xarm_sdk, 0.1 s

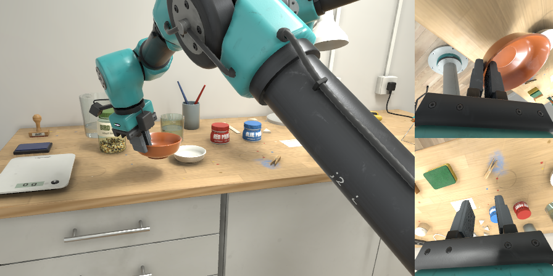R 617 -261 235, 0 0 -100, 48 88 0, 35. L 758 135 108, 7 -30 -95, 25 -92 31, 7. Camera 94 525 383, 70 -64 -32, -67 -75 2
right.set_servo_cartesian([617.5, -260.6, 235.3, -179.9, -0.2, 151.3])
right.set_gripper_position(319)
left.set_servo_cartesian([757.8, 135.4, 107.9, 161.9, 0.7, 15.2])
left.set_gripper_position(67)

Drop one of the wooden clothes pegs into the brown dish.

right.set_servo_cartesian([622.9, -260.2, 204.1, -180.2, 0.1, 142.3])
left.set_servo_cartesian([757.6, 135.0, 108.3, 161.7, 0.8, 15.1])
left.set_gripper_position(5)
